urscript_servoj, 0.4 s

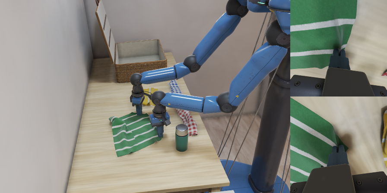R joints -3 33 54 0 -86 23, 621 -190 14, 0 0 -100, -35 -94 0, 2. L joints -23 21 72 0 -93 -60, 527 27 14, 0 0 -100, -99 -13 0, 2. Torso joints 716. Base. Camera 656 1139 926, -5 -85 -52, -99 9 -6
servoj([-0.0485, 0.5698, 0.9349, -0.0045, -1.5022, 0.4052]) # right
rq_move(249) # right
servoj([-0.3989, 0.3701, 1.2579, -0.0004, -1.6261, -1.0400]) # left
rq_move(248) # left
set_torso([0.716])
set_base([0.000, 0.000, 0.0000])

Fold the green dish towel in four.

servoj([-0.0449, 0.5358, 1.0862, 0.0042, -1.5943, 0.4061]) # right
rq_move(255) # right
servoj([-0.4039, 0.3535, 1.3664, -0.0136, -1.7058, -1.0411]) # left
rq_move(255) # left
set_base([0.000, 0.000, -0.0002])
